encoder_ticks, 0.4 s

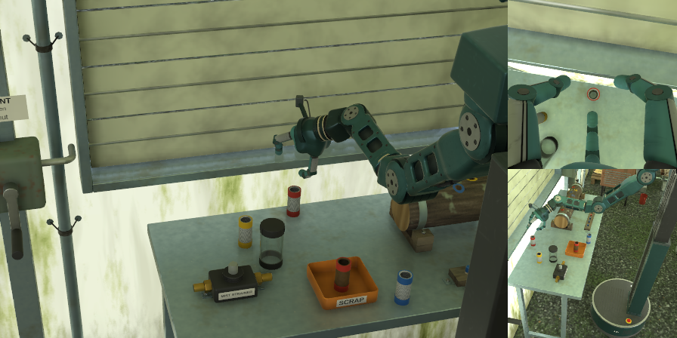R joints -4 38 57 53 -53 84, 732 126 180, 58 11 -81, -24 -93 -29, 71, tips 0 -44 152, 38 22 153, -38 22 153. Torso joints 792. Base. Camera -963 666 1254, 82 -21 -53, -23 -97 2
2002,2483,2691,2647,1446,3003,71,0,-44,152,38,22,153,-38,22,153,792,0,0,2048

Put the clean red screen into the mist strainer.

2002,2483,2702,2640,1439,3015,71,0,-44,152,38,22,152,-38,22,153,750,0,0,2048
